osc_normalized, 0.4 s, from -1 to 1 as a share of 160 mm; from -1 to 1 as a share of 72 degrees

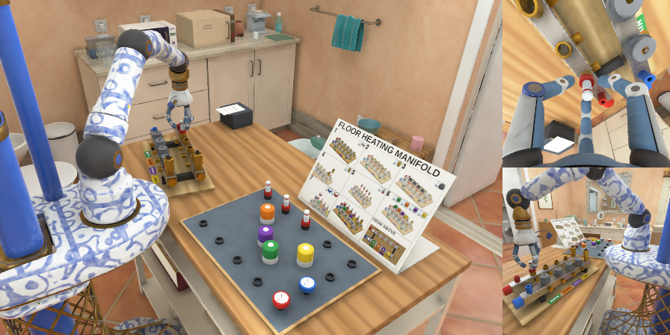R 458 403 125, -2 3 -100, -23 97 3, 41, tips 0 -29 147, 25 15 147, -25 14 146. Base. Camera -97 -944 801, 47 71 -52, 84 -54 1

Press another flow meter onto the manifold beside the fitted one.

[0.058, -0.281, 0.192, -0.002, 0.002, -0.071, 0.42, 0.000, 0.000, 0.000, 0.000, 0.000, 0.000, 0.000, 0.000, 0.000, 0.000, 0.000, 0.000]
